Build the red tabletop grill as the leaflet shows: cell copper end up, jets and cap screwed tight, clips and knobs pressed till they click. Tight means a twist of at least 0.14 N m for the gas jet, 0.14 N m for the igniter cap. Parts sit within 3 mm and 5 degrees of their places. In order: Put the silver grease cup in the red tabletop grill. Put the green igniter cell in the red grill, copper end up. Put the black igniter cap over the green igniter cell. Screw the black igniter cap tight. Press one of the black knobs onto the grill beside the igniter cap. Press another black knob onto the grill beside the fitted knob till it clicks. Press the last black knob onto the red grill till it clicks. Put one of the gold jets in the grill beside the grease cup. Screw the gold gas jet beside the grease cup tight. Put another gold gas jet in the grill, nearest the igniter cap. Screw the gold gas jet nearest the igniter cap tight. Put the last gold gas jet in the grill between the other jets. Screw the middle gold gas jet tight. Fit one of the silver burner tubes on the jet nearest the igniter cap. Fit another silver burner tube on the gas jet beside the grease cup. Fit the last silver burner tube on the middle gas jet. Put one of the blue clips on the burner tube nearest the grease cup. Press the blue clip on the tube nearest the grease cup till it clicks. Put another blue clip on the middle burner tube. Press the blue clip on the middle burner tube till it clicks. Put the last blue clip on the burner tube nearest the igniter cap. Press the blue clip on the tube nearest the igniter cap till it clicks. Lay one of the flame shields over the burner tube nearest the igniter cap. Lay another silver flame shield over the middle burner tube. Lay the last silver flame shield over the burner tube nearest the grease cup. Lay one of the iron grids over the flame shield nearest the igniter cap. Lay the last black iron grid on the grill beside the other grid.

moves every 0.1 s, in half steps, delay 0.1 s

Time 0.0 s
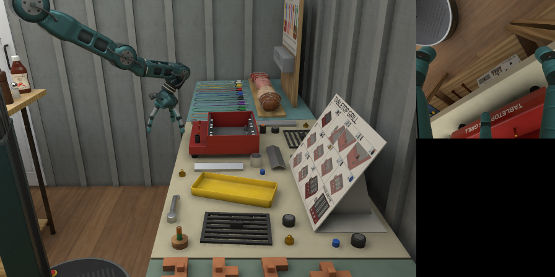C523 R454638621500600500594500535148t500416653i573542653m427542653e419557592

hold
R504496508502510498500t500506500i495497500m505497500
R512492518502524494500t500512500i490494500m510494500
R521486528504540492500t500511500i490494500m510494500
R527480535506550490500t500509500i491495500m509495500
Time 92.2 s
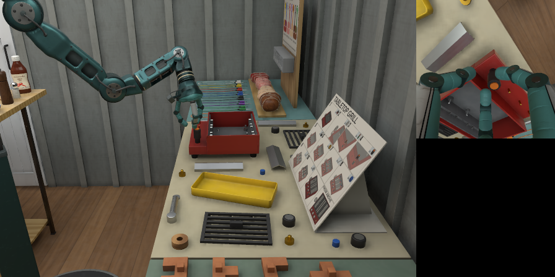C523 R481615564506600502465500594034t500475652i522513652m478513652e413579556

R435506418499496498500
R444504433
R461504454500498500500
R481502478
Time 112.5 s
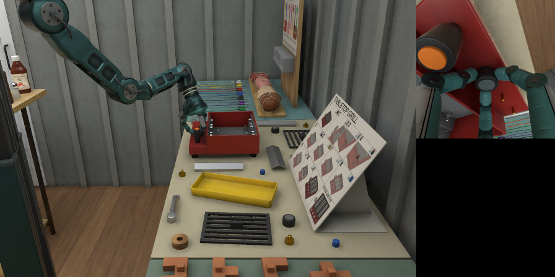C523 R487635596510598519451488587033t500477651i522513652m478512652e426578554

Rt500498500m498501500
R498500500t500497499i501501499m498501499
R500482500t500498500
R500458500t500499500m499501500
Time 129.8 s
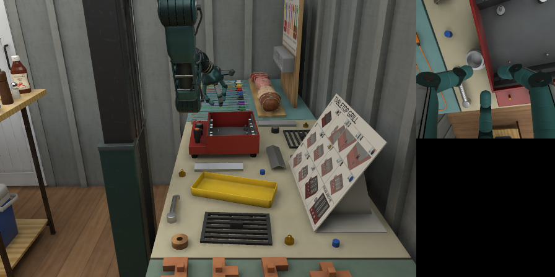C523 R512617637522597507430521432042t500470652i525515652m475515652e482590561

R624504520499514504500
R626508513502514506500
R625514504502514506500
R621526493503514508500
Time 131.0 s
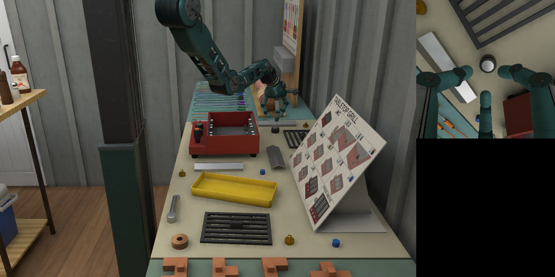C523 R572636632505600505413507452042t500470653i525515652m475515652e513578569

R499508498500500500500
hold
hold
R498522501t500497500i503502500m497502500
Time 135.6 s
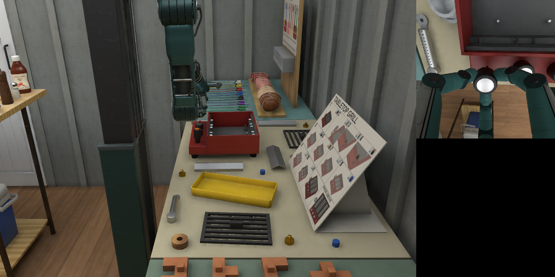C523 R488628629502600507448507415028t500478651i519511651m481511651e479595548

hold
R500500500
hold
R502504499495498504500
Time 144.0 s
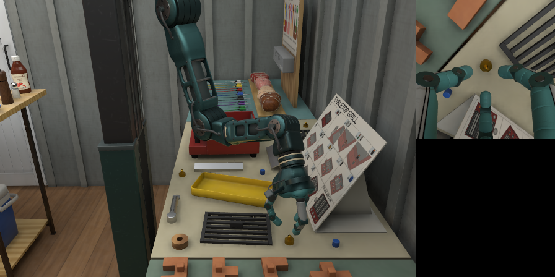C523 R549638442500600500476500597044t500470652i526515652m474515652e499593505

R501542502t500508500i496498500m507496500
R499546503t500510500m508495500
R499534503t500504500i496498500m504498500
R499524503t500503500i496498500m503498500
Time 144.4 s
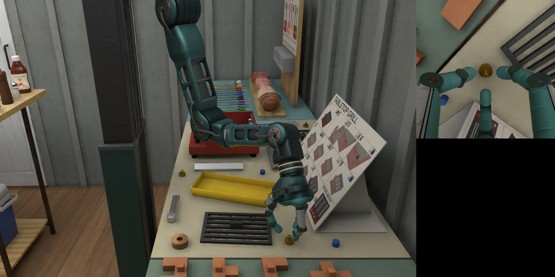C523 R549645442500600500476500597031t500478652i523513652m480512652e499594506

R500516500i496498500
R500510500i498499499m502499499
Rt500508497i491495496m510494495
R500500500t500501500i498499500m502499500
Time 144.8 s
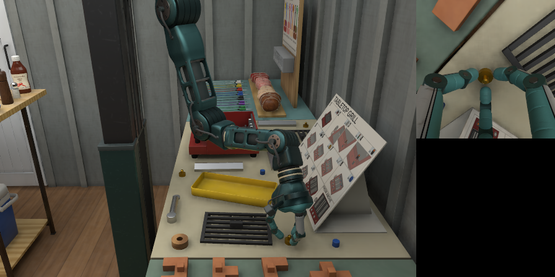C523 R549648442500600500476500597026t500479652i519511652m482511652e499594506

Rt500505498i493496497m507496497
Rt500499502i502501503m497502503
Rt500502501i499500502m501500502
Ri500500502
Rt500504501i496498501m503498501
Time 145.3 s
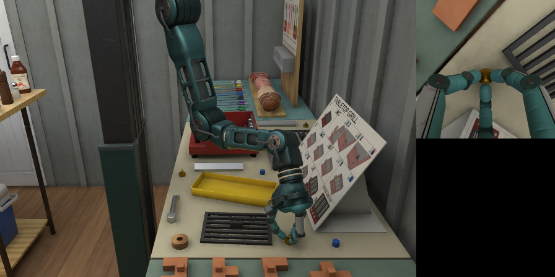C523 R549648442500600500476500597018t500483652i515509652m486508652e498594506

Rt500504500i496498500m504498500
Rt500505500i496497500m505497500
Rt500506499i494497499m506497499
Rt500501500m506497499
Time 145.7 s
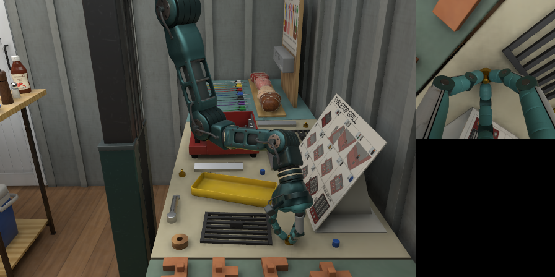C523 R549648442500600500476500597011t500487653i512507653m488507653e499594506

Rt500501500i498499499m503498499
Rt500512494i485491490m516491490
Rt500523486i472484479m528484478
Rt500529480i464479468m536479467
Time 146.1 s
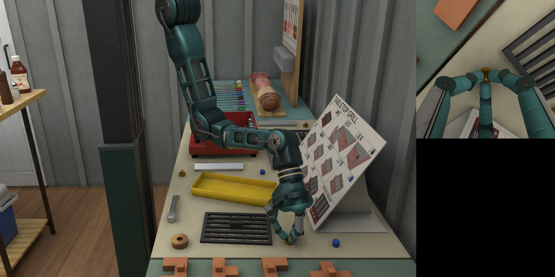C523 R549648442501600500476500597009t500489653i512507653m489506654e499594506

R498500501
R498482501
R500456500
R506428504507502495500t500529480
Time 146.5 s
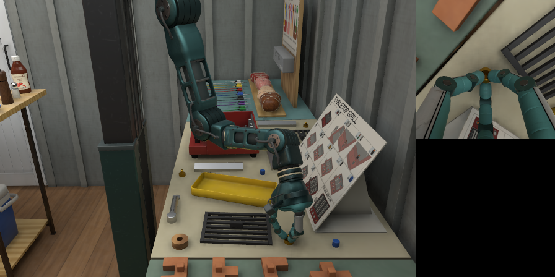C523 R549647442500600500476500597008t500489653i512507653m489506654e498594506

R514412514516504490500
R529408534526506482500
R545412554534506475500
R556420569536506475500
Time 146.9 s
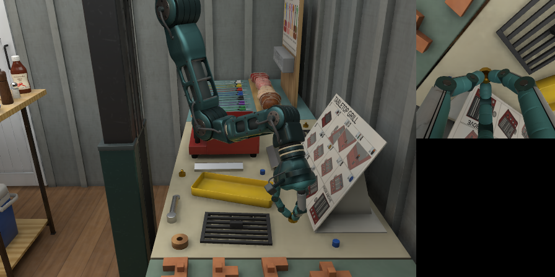C523 R553628447510599512479490597008t500489653i512507653m489506654e502592502

R561426576534506477500
R565430581531506479500
R566434583531504479500
R562436586531504479500
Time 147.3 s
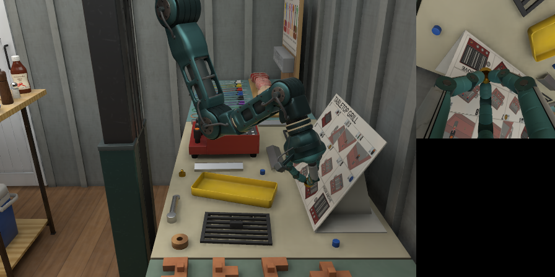C523 R565614462525592531480474594008t500489653i512507653m489506654e506590500

R561438589531506479500
R560440591529506479500
R558442592529504479500
R554442593529506479500
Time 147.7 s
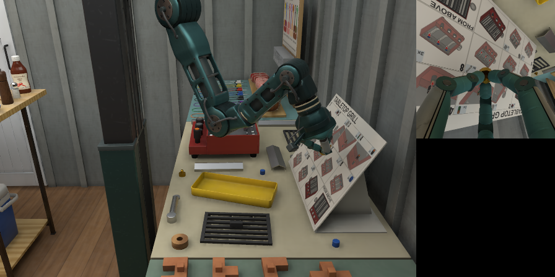C523 R580599483541577548478457587008t500489653i512507653m489506654e511588502

R549444597529506479500
R546446600529508479500
R541446602527508482500
R538448606527510486500
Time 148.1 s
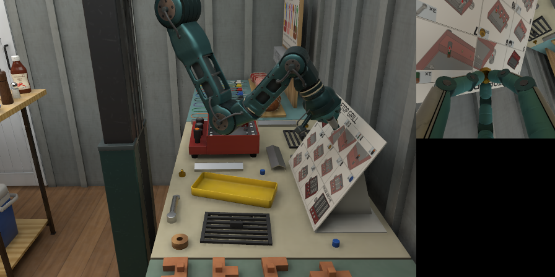C523 R589589501553562559475445580008t500489653i512507653m489506654e513589506

R534452609528512490500
R533460611530514494500
R532468614529516498500
R525480618530520502500
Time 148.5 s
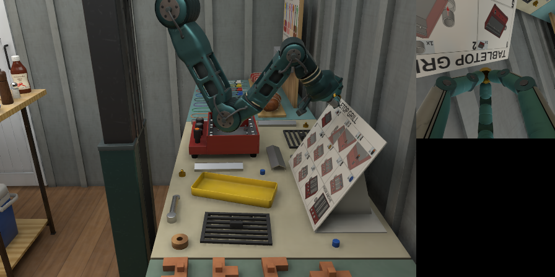C523 R597578524562545564477432570008t500489653i512507653m489506654e515589513

R516492622532524506500
R501510623532528512500
R490520614531528516500
R489518570521518512500
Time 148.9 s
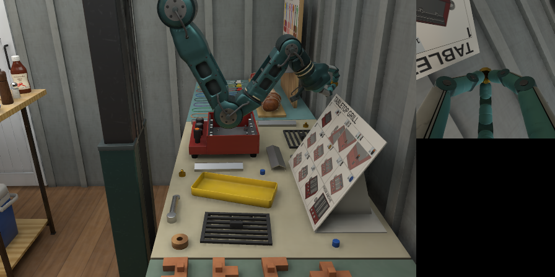C523 R601576549571534561491418556008t500489653i512507653m489506654e514591525

R495506523
hold
hold
hold
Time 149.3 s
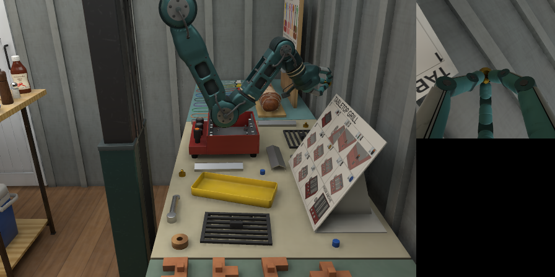C523 R599579558575532558500413549008t500489653i512507653m489506654e511592528

R484524544513514512500
R466548584525528523500
R449562597530532530500
R444560586530532530500
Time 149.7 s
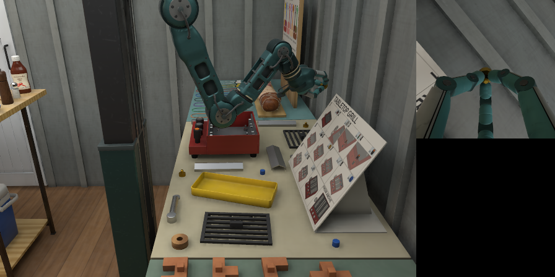C523 R597583566577533554511409540008t500489653i512507653m489506654e507593531

R436558578528532530500
R434556570526532531500
R428552566526532531500
R425548563527532533500
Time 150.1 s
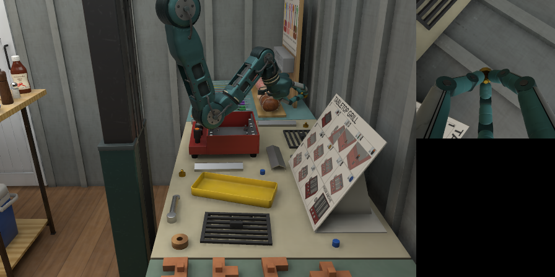C523 R584596582581541542538409516008t500489653i511507653m489506654e497596535

R422544562525532534500
R419540559521532535500
R418534557520532538500
R416530555520532539500
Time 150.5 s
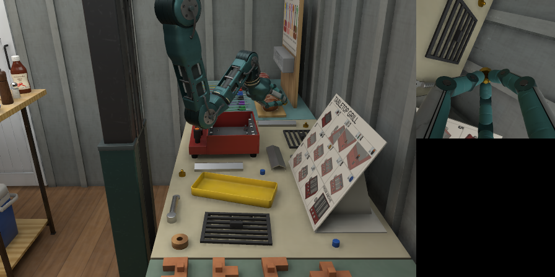C523 R565607597578556529561422486008t500489653i511507653m489506654e492596538

R413526554519534540500
R410522551517534543500
R408516552514534546500
R407512550511536549500
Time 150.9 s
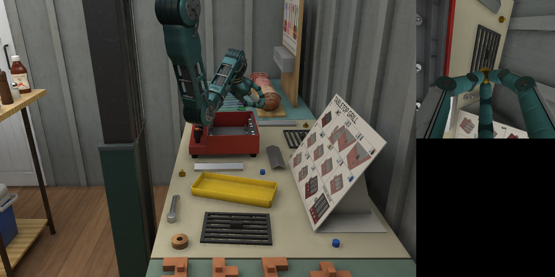C523 R549612606567571521573442464008t500489653i511507653m489506654e491596542

R407506548510536552500
R406504546509536554500
R410508540507536555500
R417512536505536556500
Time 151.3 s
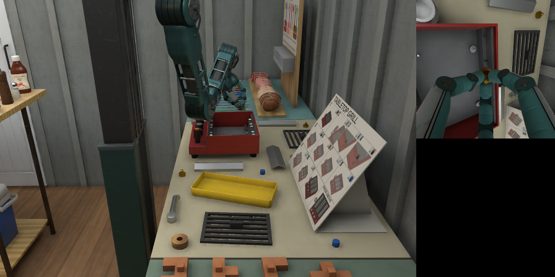C523 R528614616542590512576472441008t500489653i511507653m489506654e492594550

R430518531505536556500
R443524525504536554500
R463534515503530545500
R481546507502524535500
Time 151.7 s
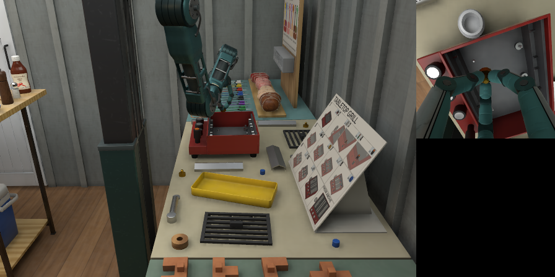C523 R512618623507599508563502422008t500489653i511507653m489506654e493593553

R494562500501514521500
R497568499
R500560500
R500546500
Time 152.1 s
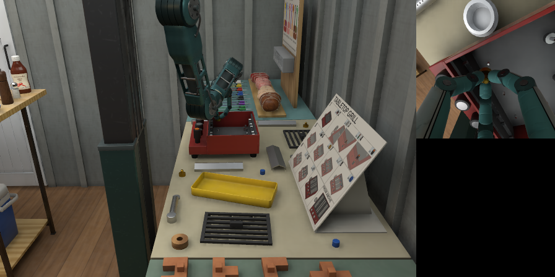C523 R508630624491599508552512415008t500489653i511507653m489506654e492594549

R502524499
hold
R500500500
hold
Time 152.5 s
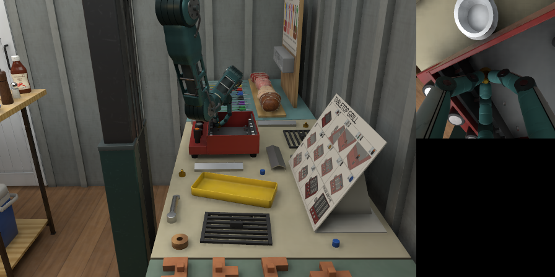C523 R509636624491599509552512416008t500489653i511507653m489506654e492594547

R500500500499498498500
R500502500496488499500
R501506502492478501500
R503510501494482502500
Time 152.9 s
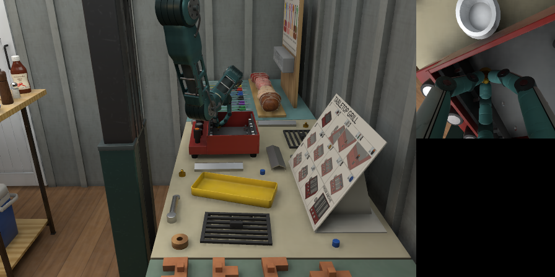C523 R508637624491599506557510418008t500489653i511507653m489506654e492594548

R503512501
R500512500
R499512498
R499510498
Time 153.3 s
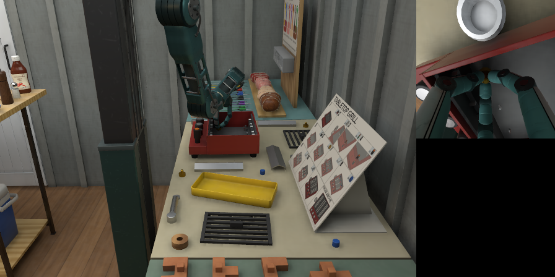C523 R509639624490599504561509422008t500489653i511507653m489506654e494593551

R499512498
R501506502
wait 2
Rt500526482i467481472m533481471
Rt500515490i479488485m520488484
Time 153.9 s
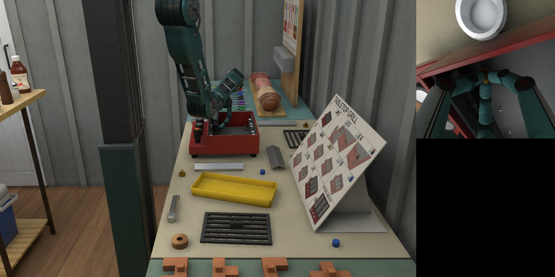C523 R509640624490599504561509422008t500489653i511507653m489506654e493593551

Rt500501498i496498496m504498496
Rt500496500i502501499m497502499
Rt500495500i503502499m497502499
Rt500495501m497502500
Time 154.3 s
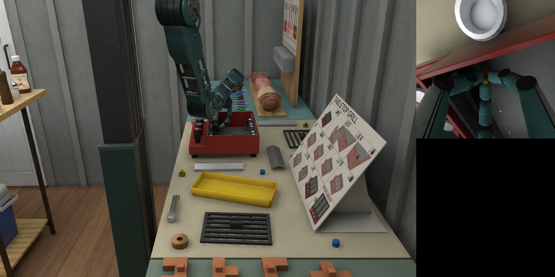C523 R509641624490599504561509422013t500485652i512507652m488507652e493593551

R500494500t500498500
R499480498m499500500
R500470500t500501500i500500501
R500466500
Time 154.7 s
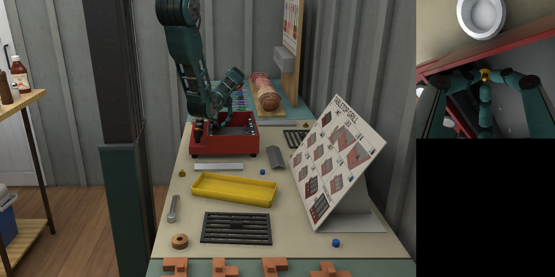C523 R509638624490599504561509422017t500483652i514508652m486508652e494593551

R500472500
hold
hold
hold
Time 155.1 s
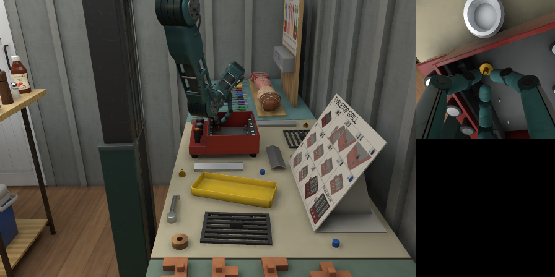C523 R509634624490599504561509422016t500484653i514508653m486508652e494593551

R515502482494498494500t500494500i505503500m495503501
R530504464489498487500t500489500i509505500m490506501
R539506454488496485500t500484500i514508500m486508500
R540506452488496483500t500483500i516509500m485509500
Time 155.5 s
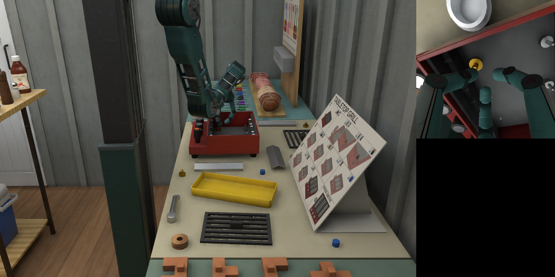C523 R514635618497600498563500422035t500474653i522513653m478513653e494593550

R538506457488496483500t500482500i516509500m484509500
R532506463491496486500t500482500i516509500m484509500
R525504470492496490500t500482500i516509500m484509500
R519504476493498492500t500484500i515509500m485509500
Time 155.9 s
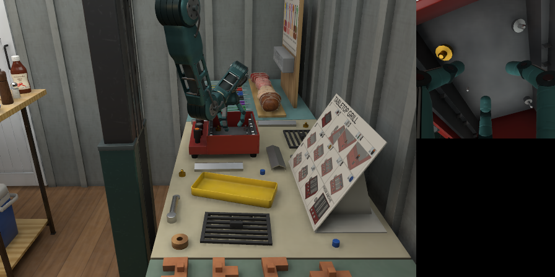C523 R521636610506600492564490424074t500454653i538522653m461522653e494594548

R511502488
hold
hold
hold
